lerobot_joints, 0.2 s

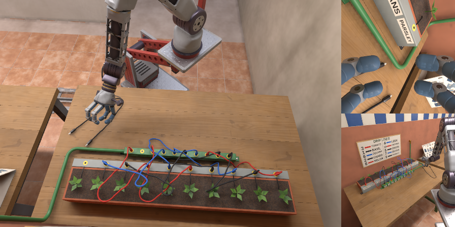R joints 93 37 124 -32 -37 24, 307 -638 135, 28 -76 -59, 2 -61 79, 40, tips 18 -28 130, 18 28 130, -18 28 130, -18 -28 131. Torso joints 450. Base. Camera 810 -717 939, -33 36 -87, 72 69 1
{"j1.pos": 93.3, "j2.pos": 36.9, "j3.pos": 123.9, "j4.pos": -32.4, "j5.pos": -36.9, "j6.pos": 23.7, "grip.pos": 31, "thumb_x.pos": 18.1, "thumb_y.pos": -27.7, "thumb_z.pos": 130.4, "index_x.pos": 18.4, "index_y.pos": 27.9, "index_z.pos": 130.4, "middle_x.pos": -18.4, "middle_y.pos": 27.6, "middle_z.pos": 130.5, "ring_x.pos": -18.4, "ring_y.pos": -28.0, "ring_z.pos": 130.6, "t1.pos": 449.7, "forward.pos": 0.0, "left.pos": 0.0, "turn_left.pos": 0.0}

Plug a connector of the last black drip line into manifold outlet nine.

{"j1.pos": 91.8, "j2.pos": 36.3, "j3.pos": 119.0, "j4.pos": -27.0, "j5.pos": -22.0, "j6.pos": 4.2, "grip.pos": 31, "thumb_x.pos": 18.1, "thumb_y.pos": -27.6, "thumb_z.pos": 130.4, "index_x.pos": 18.4, "index_y.pos": 27.9, "index_z.pos": 130.3, "middle_x.pos": -18.4, "middle_y.pos": 27.7, "middle_z.pos": 130.4, "ring_x.pos": -18.4, "ring_y.pos": -28.0, "ring_z.pos": 130.5, "t1.pos": 449.7, "forward.pos": 0.0, "left.pos": 0.0, "turn_left.pos": 0.0}
